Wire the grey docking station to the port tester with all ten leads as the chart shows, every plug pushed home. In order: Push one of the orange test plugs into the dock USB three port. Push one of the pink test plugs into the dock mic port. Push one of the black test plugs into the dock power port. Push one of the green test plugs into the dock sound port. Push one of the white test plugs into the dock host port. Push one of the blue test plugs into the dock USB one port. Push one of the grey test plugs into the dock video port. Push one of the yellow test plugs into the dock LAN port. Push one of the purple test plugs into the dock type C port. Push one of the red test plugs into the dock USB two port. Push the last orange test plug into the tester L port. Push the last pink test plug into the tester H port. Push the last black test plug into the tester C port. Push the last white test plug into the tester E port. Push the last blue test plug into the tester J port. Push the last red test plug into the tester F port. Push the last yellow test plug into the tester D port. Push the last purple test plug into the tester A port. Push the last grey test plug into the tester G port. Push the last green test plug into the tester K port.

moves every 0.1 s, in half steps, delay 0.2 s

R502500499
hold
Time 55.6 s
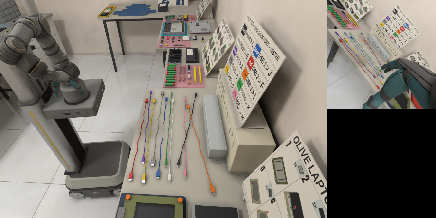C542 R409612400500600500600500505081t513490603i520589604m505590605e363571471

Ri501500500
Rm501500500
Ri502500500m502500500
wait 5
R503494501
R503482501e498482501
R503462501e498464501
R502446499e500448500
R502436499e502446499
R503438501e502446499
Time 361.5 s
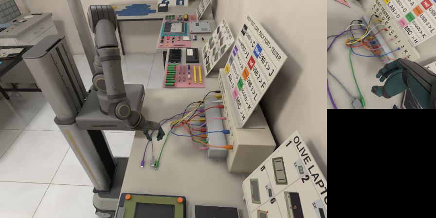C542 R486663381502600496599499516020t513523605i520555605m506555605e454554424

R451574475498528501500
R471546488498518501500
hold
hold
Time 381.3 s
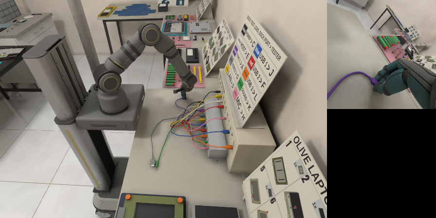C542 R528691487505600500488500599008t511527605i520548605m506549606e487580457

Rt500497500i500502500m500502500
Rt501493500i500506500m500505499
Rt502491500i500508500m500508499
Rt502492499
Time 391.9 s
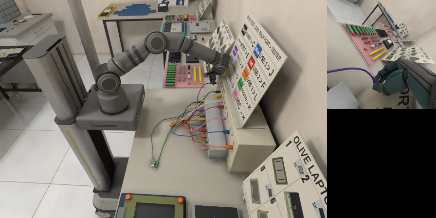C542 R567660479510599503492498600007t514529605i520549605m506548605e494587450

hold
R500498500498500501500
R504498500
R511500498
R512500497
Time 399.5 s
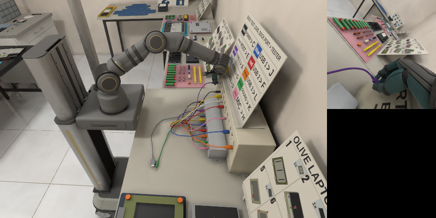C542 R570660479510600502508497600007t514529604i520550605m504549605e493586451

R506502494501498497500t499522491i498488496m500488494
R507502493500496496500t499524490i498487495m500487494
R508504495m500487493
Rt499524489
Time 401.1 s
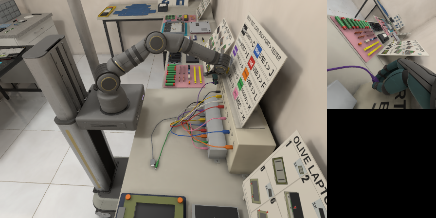C542 R570660479512599502505497600006t516530604i520550605m508549605e494587451

hold
hold
R511500491505500497500t497526488i497486494m497486493
R511500488510500496500t497527487m497485492
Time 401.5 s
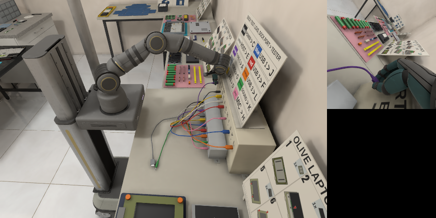C542 R570660479512599502505497600007t516530604i520550605m508548605e494587451

R511502488512500497500
R512502490512500497500i498485494
R513502491503500498500t496525488m503487494
R516500495493502500500
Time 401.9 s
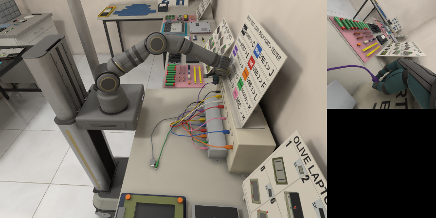C542 R570660479513599507504492600006t516531604i519550606m500548605e494587449

R515498498481502500500
R514498500475502502500t495526487i495485494m501486493
R513496499478502500500
R513496494486502500500
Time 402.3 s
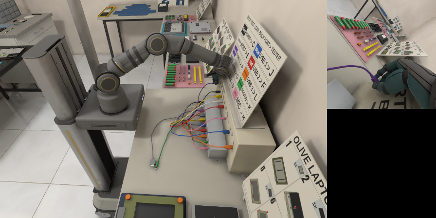C542 R571660479513599503504496600006t516530604i523550606m504549605e494588450

R512498490502502499500
R511500488511500498500
R510502489513500499500
R510502494t495525488m499485492
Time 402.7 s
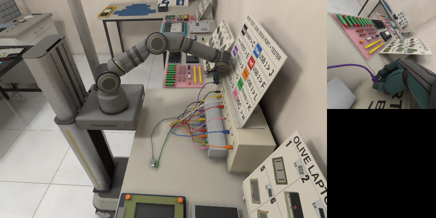C542 R572660478512599498505501600006t515531604i520550606m506549606e494588451

hold
hold
Rm495484491
hold
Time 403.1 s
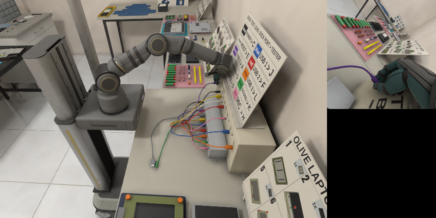C542 R572660478512599502504498600006t513530604i520549606m509549605e495589450

hold
R503500498501506502500
R499498498502512506500t497520491i498489496m496487493
Rt499507498i499496499m498496498
Rt501500500i500501500m501500500
Rt501499500i500502500m501501500
Rt501499500i500502500m501502500
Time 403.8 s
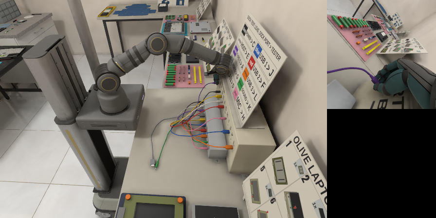C542 R572660478510599502509497600007t512529604i521549606m507549605e494588450

Rt500498500i500503500m501502500
Rt500495500i500505500m501506500
Ri500504500m500504500
Rt500497500i499502500m498502500
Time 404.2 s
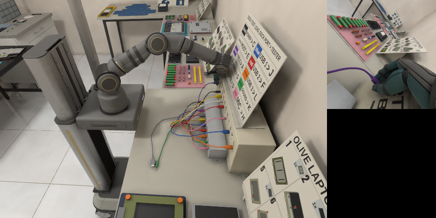C542 R572660478510600502510497599015t513526605i521553606m509553606e494588450

hold
R499496498t500503499i500498499m497498499
R490478499500502500500t500502500i500497500
R479456501500506500500i500498500m499497499e474460512
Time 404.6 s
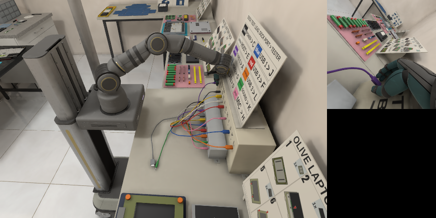C542 R572660478510600502510497599019t513524605i520555605m507555606e494588450

R466448503500518500500m499498500
R453454501501532502500
R443464489499540503500
R434472475499542503500
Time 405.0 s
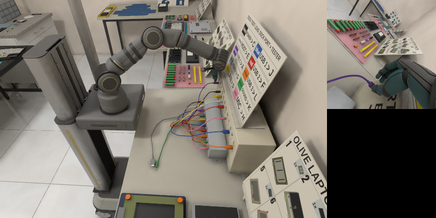C542 R568654479510599501516497599015t513525605i520553605m505553605e490582452

R429484448499542503500
R428496425501542502500
R426504403501542502500
R425508394499540503500
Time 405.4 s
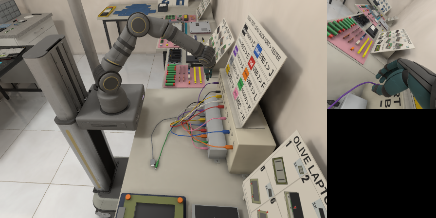C542 R556650472509600499543497590015t513525605i520553605m505553605e475565450

R423510390499540503500
R424510389499540503500
R423510388499540503500
R423510388500540504500
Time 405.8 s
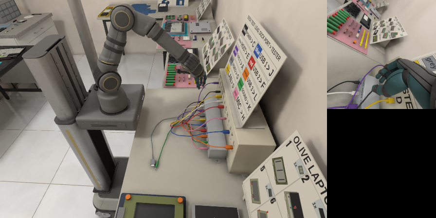C542 R544651456508600498561497579015t513525605i520553605m505553605e466559444

R422510389499540503500
R424510389499542503500
R424510389499542503500
R424510389499542503500
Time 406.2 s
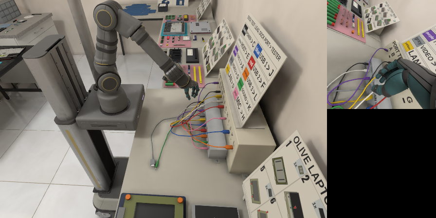C542 R531652437507600496578497562015t513525605i520553605m505553605e455554436

R424510389499540503500
R427512390499540503500
R438514395499542503500
R450518399502542503500
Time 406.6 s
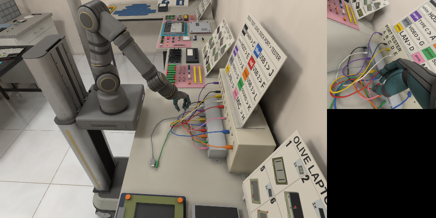C542 R516654416504600495592498538015t513525605i520553605m505553605e442552429

R457526404500542504500
R457536404499540503500
R451550405499538503500
R442564409500536500500e614524500
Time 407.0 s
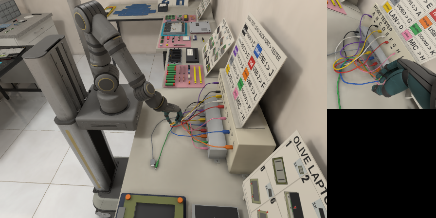C542 R508658401502600495599499517015t513525605i520553605m505553605e441552428

R439578416500536500500
R439586427498538501500
R447584444498536501500
R456572461498530501500
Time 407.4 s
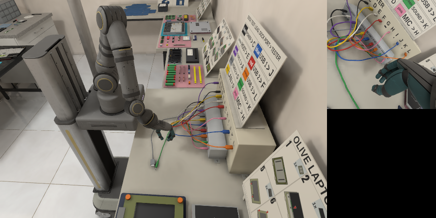C542 R498669386500600496600499495015t513525605i520553605m505553605e459555428

R473546480
R487522491498510501500
hold
hold
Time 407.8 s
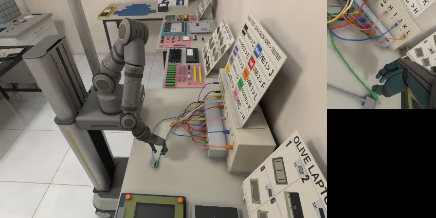C542 R491680379499600495598500480015t513525605i520553605m505553605e476565422

hold
R500498500
hold
R501510502
R503532501500498500500
R503552501
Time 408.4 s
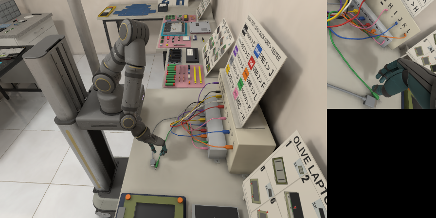C542 R491681379499600495598500478015t513525605i520553605m505553605e477566422

R503560501
R501550502
R501530502
hold
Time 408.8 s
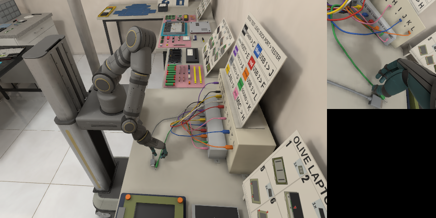C542 R491688380499600495598500479015t513525605i520553605m505553605e484573419

hold
Rt500506500i500495500m500495500
hold
Rt500506500i500494500m500495500
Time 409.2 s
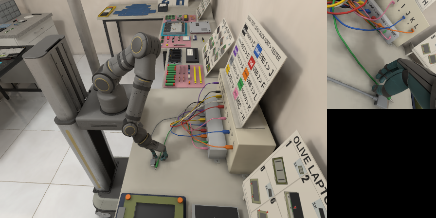C542 R491691380499600495598500479015t513525605i520553605m505553605e486576417

Rt500508499i500494500m500495500
Rt500508499i500494500m500495500
Rt500508499i500494499m500495500
Rt500506500i500494499m500495500
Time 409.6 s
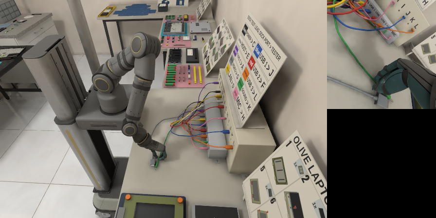C542 R491691380499600495598500479003t513530605i520546606m505546605e486576417

Rt500507499i500494498m500494499
Ri499496499m500495499
Rt500509497m500496497
Rt501513495i497496498m499494496
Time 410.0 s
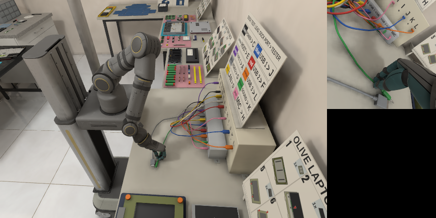C542 R491691380499600495598500479000t513533606i521542605m505543607e486576417

Rt501516495i497494498m499492496
hold
hold
hold
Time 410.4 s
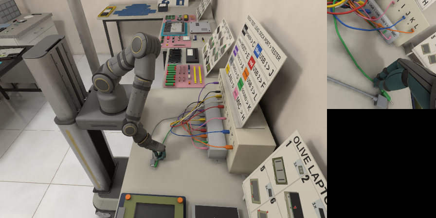C542 R491691380499600495598500479000t513534605i520541605m505543606e486576417

R516498495
R531494492
R544496491
R545502493i499495498
